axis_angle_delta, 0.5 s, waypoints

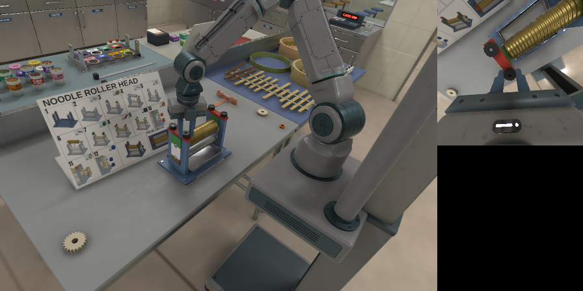R 428 210 194, 0 0 -100, -50 -87 0, 25. Base. Camera -50 713 717, 44 -64 -63, -76 -64 12

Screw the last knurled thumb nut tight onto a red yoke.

position: 0.1 0.0 0.0; rotation: 0.00 0.00 -1.00 60.6; gripper: 0.0
base: 0.0 0.0 0.0
